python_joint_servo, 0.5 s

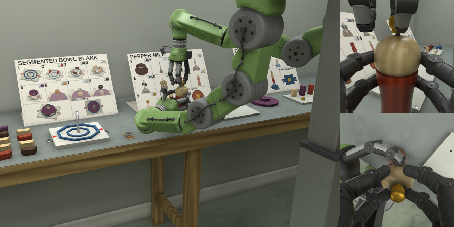R joints -27 48 41 15 47 -131 135, 616 73 193, 0 0 -100, 49 -87 0, 15, tips 18 -15 147, 18 16 146, -18 17 147, -18 -16 147. L joints 13 7 31 38 131 -100 15, 601 66 128, 37 -92 14, -93 -38 0, 49, tips 19 32 146, 18 -33 146, -18 -29 146, -18 29 146. Torso joints 710. Base. Camera -634 949 603, 78 -52 -34, -55 -83 2
right.servo_j([-0.469, 0.837, 0.723, 0.256, 0.828, -2.285, 2.359])
right.gripper.move(0.015)
right.move_thumb(0.018, -0.015, 0.147)
right.move_index(0.018, 0.016, 0.146)
right.move_middle(-0.018, 0.017, 0.147)
right.move_ring(-0.018, -0.016, 0.147)
left.servo_j([0.226, 0.114, 0.541, 0.658, 2.292, -1.750, 0.256])
left.gripper.move(0.049)
left.move_thumb(0.019, 0.032, 0.146)
left.move_index(0.018, -0.033, 0.146)
left.move_middle(-0.018, -0.029, 0.146)
left.move_ring(-0.018, 0.029, 0.146)
torso.move(0.710)
base.move(0.000, 0.000, 0.000)

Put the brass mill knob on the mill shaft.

right.servo_j([-0.459, 0.841, 0.736, 0.225, 0.817, -2.266, 2.647])
right.gripper.move(0.032)
right.move_thumb(0.018, -0.023, 0.147)
right.move_index(0.018, 0.024, 0.146)
right.move_middle(-0.018, 0.014, 0.143)
right.move_ring(-0.018, -0.015, 0.143)
left.servo_j([0.228, 0.119, 0.535, 0.652, 2.290, -1.751, 0.251])
left.gripper.move(0.034)
left.move_thumb(0.019, 0.004, 0.137)
left.move_index(0.018, 0.009, 0.128)
left.move_middle(-0.018, 0.006, 0.131)
left.move_ring(-0.018, -0.006, 0.132)
